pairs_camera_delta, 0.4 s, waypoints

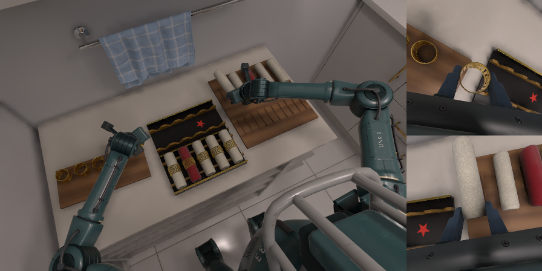R 122 -166 967, -28 -9 96, 88 -43 22, 38. L -243 20 869, -13 -3 99, 78 -62 8, 45. Base. Camera 893, 0 -44 -90

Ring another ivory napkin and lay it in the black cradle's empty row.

R: position x=-17 y=+52 z=-49 rotation rx=+0.1 ry=-6.9 rz=-14.2 grip=-10 | L: position x=+46 y=-17 z=+0 rotation rx=-5.5 ry=+22.4 rz=-11.3 grip=-11 | base forward=+0 left=+0 turn_left=+0.0
